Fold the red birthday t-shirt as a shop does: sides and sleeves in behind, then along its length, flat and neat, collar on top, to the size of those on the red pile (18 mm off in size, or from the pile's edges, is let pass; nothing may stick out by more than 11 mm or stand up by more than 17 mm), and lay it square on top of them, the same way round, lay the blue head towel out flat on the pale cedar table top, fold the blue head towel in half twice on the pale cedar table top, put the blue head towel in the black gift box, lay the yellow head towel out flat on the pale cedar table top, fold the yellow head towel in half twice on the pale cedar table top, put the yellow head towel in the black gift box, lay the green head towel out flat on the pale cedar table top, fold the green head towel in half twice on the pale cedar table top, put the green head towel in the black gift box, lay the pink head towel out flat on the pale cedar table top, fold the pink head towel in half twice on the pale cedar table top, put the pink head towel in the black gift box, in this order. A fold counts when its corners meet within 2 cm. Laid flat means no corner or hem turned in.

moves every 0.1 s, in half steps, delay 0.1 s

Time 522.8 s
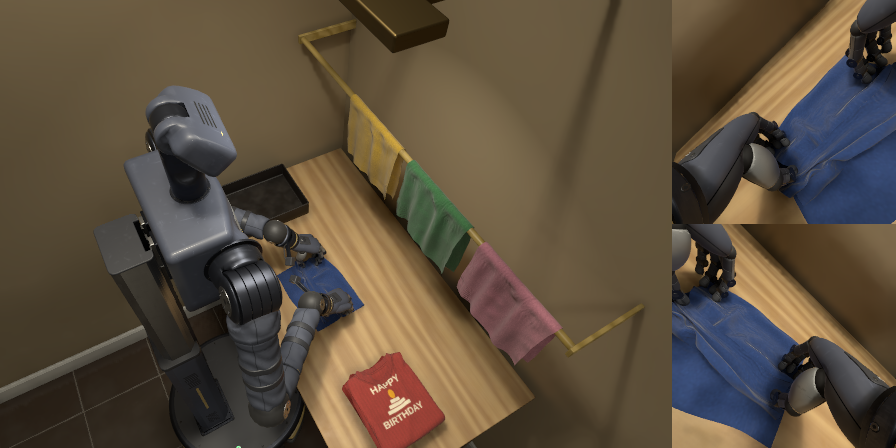C555 R514862423498600503578500563034t515523624i521570626m504574625r488567622l473569609e474799330 L495862466501600497405500470032t515477624i521431625m504427625r488434621l472432609e394800483

R500492500i500511500r500512500l500513500 L500492500t500506500i500493500m500497500r500490500l501489500
Rt500492500r500510500 Lt500512500i500487500m500491500r500487501l500486500
Rr500506500l500504499 Ll501488500
Lr500492500l500493499
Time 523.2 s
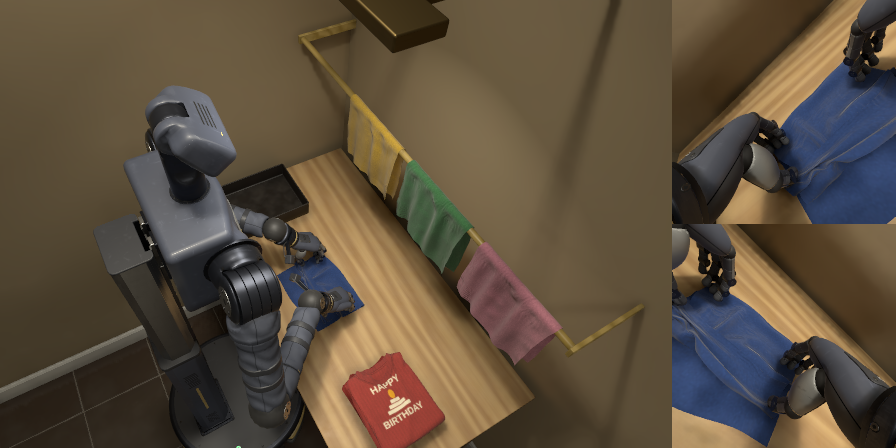C555 R514860423498600503578500563054t515513625i521581626m504582625r487580622l473582609e474798329 L495861466501600497405500470047t515484624i521422625m504421625r488424622l472421610e394800483

Rl500502500
Ll500498500
R500496500 L501496498
R501490503 L501490498
